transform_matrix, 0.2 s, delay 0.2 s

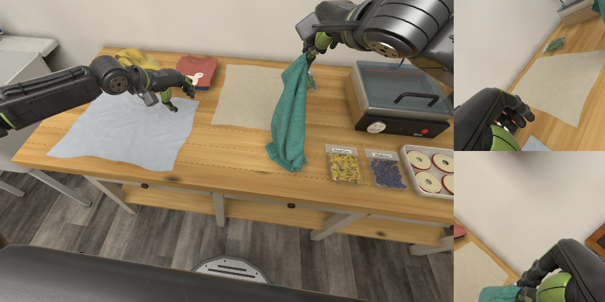R 555 -107 1166, 38 7 -92, 90 19 39, 0, tips 16 41 125, 23 52 126, 8 52 126, -12 47 121, -28 49 109. L 568 213 968, 19 -15 -97, -79 57 -24, 50, tips 15 -14 124, 22 -80 126, 4 -79 125, -12 -80 122, -27 -82 110. Base. Head 8 56. Camera 106 10 1426, 55 8 -83, 14 -99 0
right matrix: -0.203 0.902 0.380 0.555 0.979 0.190 0.074 -0.107 -0.006 0.387 -0.922 1.166; gripper: 0.000; thumb: 0.016 0.041 0.125; index: 0.023 0.052 0.126; middle: 0.008 0.052 0.126; ring: -0.012 0.047 0.121; little: -0.028 0.049 0.109
left matrix: -0.585 -0.789 0.186 0.568 -0.811 0.566 -0.151 0.213 0.014 -0.239 -0.971 0.968; gripper: 0.050; thumb: 0.015 -0.014 0.124; index: 0.022 -0.080 0.126; middle: 0.004 -0.079 0.125; ring: -0.012 -0.080 0.122; little: -0.027 -0.082 0.110
base: 0.000 0.000 0.000
head: 0.141 0.977

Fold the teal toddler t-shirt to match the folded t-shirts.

right matrix: -0.227 0.847 0.481 0.546 0.974 0.196 0.113 -0.084 0.001 0.494 -0.869 1.223; thumb: 0.022 0.086 0.098; index: 0.018 0.026 0.113; middle: 0.005 0.038 0.119; ring: -0.012 0.048 0.122
left matrix: -0.667 -0.717 0.202 0.544 -0.744 0.637 -0.201 0.215 0.015 -0.285 -0.959 0.977; thumb: 0.015 -0.014 0.125; index: 0.021 -0.080 0.126; ring: -0.013 -0.080 0.121
head: 0.139 0.976
